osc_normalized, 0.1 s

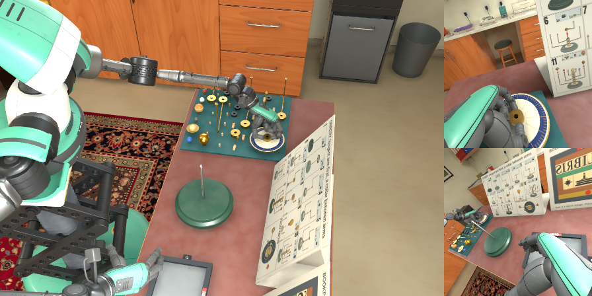R 297 -336 923, -9 88 -48, 96 -5 -27, 96, tips 15 -12 123, 21 106 124, 4 106 125, -13 107 122, -28 104 102. L 694 134 776, -3 -38 -93, -100 9 0, 11, tips 17 -28 106, 18 -65 108, 6 -43 65, -10 -41 57, -22 -40 52. Base. Camera 492 -870 1869, 3 67 -74, 100 -7 -2

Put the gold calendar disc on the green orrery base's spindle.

[0.000, 0.000, 0.000, 0.000, 0.000, 0.000, -1.00, 0.000, 0.000, 0.000, 0.000, 0.000, 0.000, 0.000, 0.000, 0.000, 0.000, 0.000, 0.000, 0.000, 0.000, 0.000, -0.066, -0.065, 0.090, 0.000, 0.000, -0.072, 1.00, 0.000, 0.000, 0.000, 0.000, 0.000, 0.000, 0.000, 0.000, 0.000, 0.000, 0.000, 0.000, 0.000, 0.000, 0.000, 0.000, 0.000, 0.000]
